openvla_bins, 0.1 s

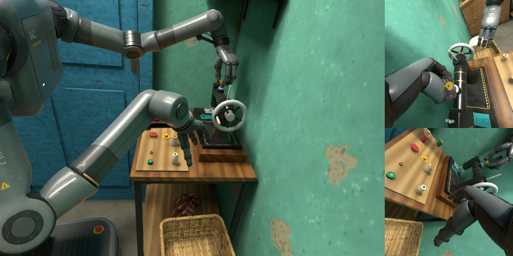R 6 73 700, 24 88 42, 26 -47 84, 96, tips 17 -13 122, 29 106 123, 6 107 125, -18 107 121. L 123 -195 906, -11 86 50, -56 -47 68, 23, tips 18 -27 123, 25 -66 124, 6 -67 124, -13 -41 60. Base. Camera 548, 10 -86 -50

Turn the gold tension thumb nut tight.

128 128 128 128 128 128 255 128 128 128 128 128 128 128 128 128 128 128 128 128 128 128 133 92 107 59 128 128 128 128 128 128 128 128 128 128 128 128 128 128 128
